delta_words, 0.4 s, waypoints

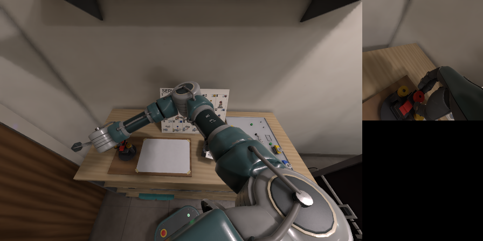R -318 547 324, -2 100 8, -34 -8 94, 29, tips 15 26 124, 23 70 125, 5 69 125, -10 42 58, -22 41 52. Base. Head -29 50. Camera 701, 0 77 64, 100 0 0

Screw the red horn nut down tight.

R right 3 down 1 tipnear 1 ccw 46 open 1t500499500i500500500m500499500r500497506l501498507 B500500500 E500500
